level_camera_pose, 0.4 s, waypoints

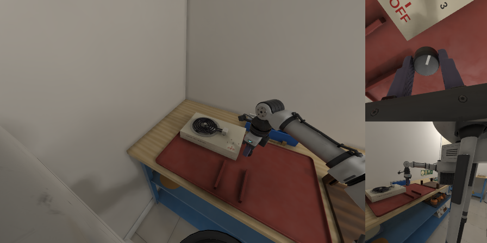R 295 471 367, 0 100 0, 75 0 66, 35. Base. Camera 567, 0 63 77, 100 0 0
R574618342500600500575500566035 B500500500

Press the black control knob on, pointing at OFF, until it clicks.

R571612347500600500518500598000
